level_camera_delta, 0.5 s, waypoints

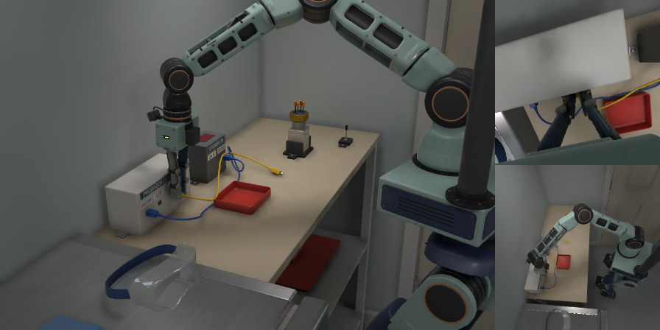R -174 587 1223, -5 100 4, 43 -1 90, 11. Base. Camera 652, -1 40 92, 100 2 0

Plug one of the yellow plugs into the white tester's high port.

R502500500500500499512 B500500500
